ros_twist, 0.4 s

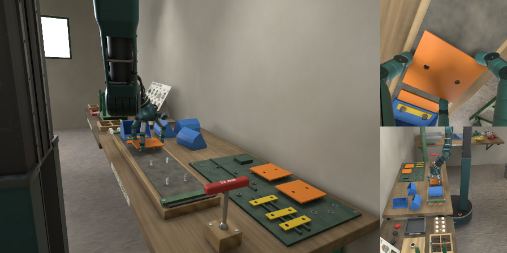R 191 422 921, 1 0 -100, -98 -17 -1, 111, tips 0 -63 154, 56 32 153, -56 32 153. Base. Camera 69 -525 1242, 29 92 -26, 95 -29 4

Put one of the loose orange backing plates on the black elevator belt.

twist: {linear: {x: -0.001, y: 0.001, z: -0.028}, angular: {x: 0.00, y: 0.00, z: 0.00}}
gripper: {position: 0.096}
thumb: {thumb_x: 0.000, thumb_y: 0.000, thumb_z: 0.000}
index: {index_x: 0.000, index_y: 0.000, index_z: 0.000}
middle: {middle_x: 0.000, middle_y: 0.000, middle_z: 0.000}
cmd_vel: {linear: {x: 0.000, y: 0.000}, angular: {z: 0.000}}
